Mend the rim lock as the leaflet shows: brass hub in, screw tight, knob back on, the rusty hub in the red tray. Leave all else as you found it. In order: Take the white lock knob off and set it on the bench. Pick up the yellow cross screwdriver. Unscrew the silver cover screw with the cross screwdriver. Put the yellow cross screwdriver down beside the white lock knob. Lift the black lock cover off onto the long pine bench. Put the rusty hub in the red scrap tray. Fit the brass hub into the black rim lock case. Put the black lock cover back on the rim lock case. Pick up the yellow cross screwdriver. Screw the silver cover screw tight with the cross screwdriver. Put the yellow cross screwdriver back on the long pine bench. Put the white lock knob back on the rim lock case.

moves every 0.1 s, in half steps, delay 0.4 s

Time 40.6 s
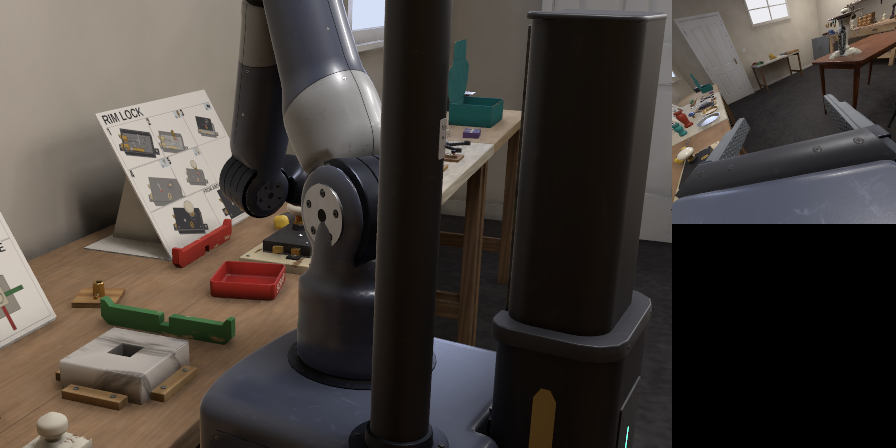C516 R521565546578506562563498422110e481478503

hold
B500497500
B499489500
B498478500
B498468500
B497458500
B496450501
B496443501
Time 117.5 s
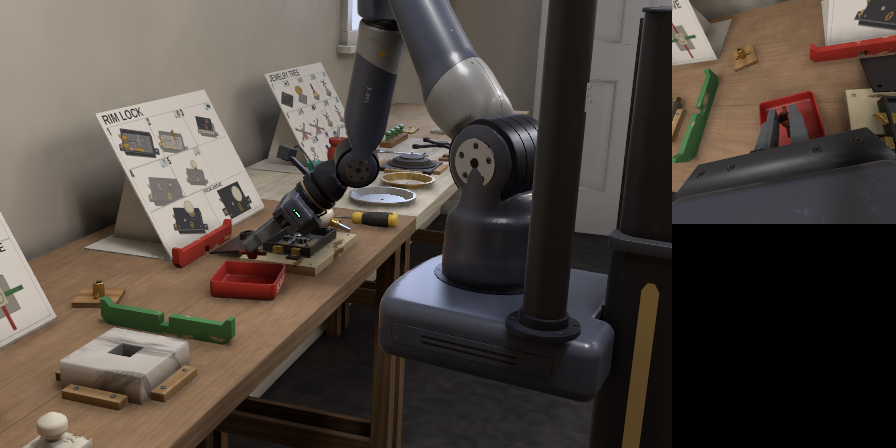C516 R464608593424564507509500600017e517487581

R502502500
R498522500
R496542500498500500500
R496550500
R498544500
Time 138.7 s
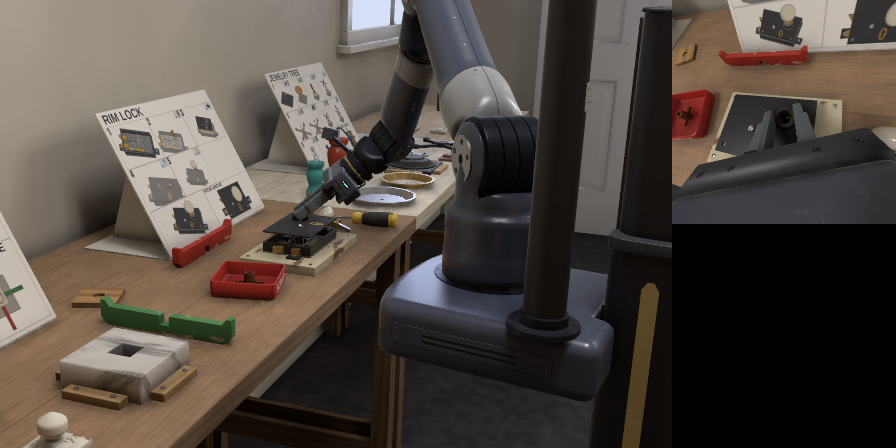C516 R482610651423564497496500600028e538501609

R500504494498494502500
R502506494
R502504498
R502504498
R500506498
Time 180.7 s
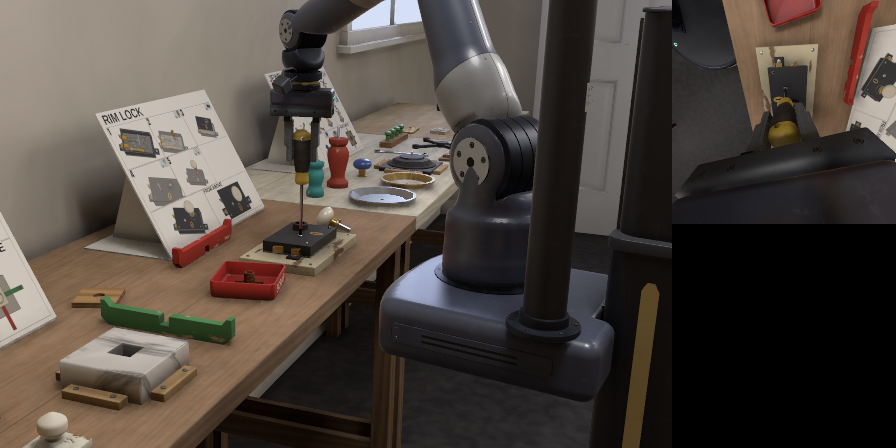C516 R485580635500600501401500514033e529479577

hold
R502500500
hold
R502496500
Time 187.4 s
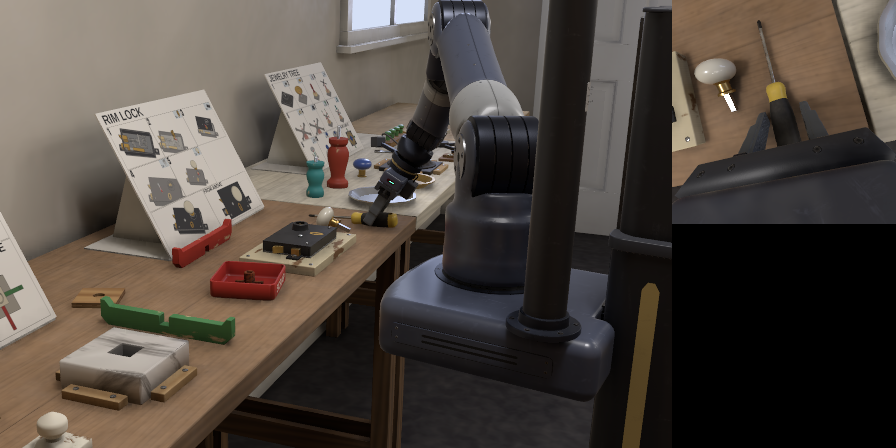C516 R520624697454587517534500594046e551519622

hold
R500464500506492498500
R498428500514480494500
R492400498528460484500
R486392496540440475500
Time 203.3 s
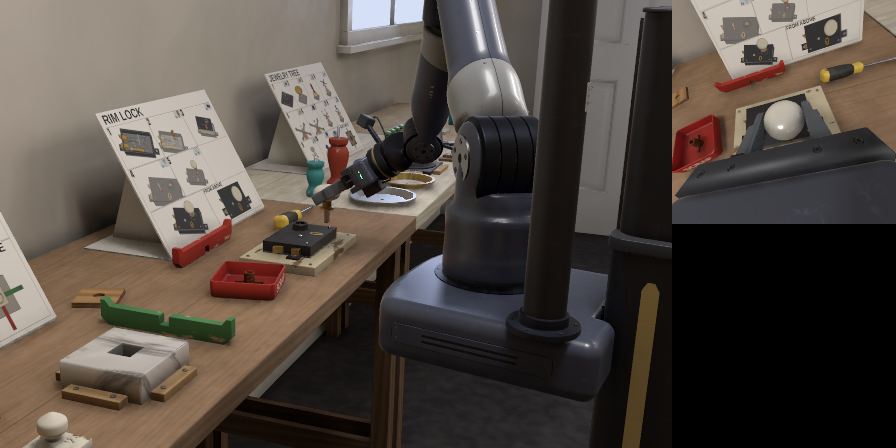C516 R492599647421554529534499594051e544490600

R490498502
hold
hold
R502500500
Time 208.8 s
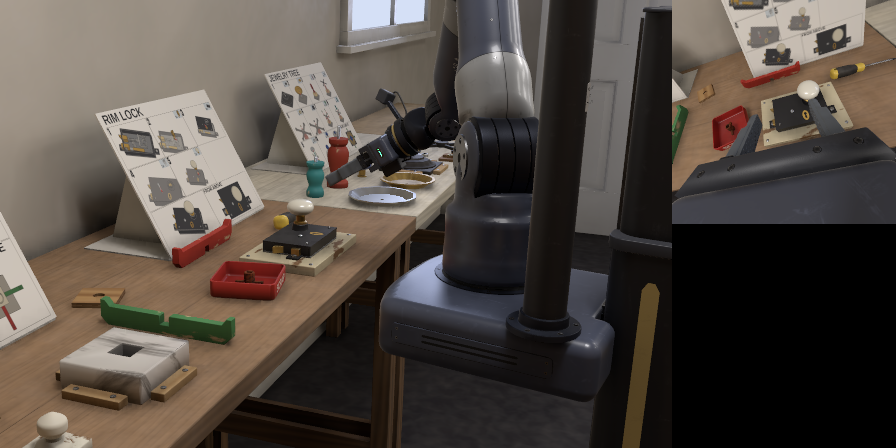C516 R500585630421553530535499594070e551476581

done
